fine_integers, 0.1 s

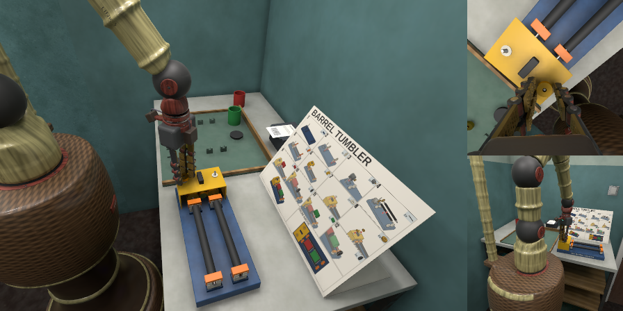R 434 -56 117, 0 0 -100, -58 -81 0, 32. Base. Camera 461 -590 604, 17 77 -62, 98 -18 4
43436,-5611,11724,-29896,9575,-41,3172,0,0,0

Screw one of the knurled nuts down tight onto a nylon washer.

43482,-5639,11778,-31330,2470,-138,3176,-5,-2,0
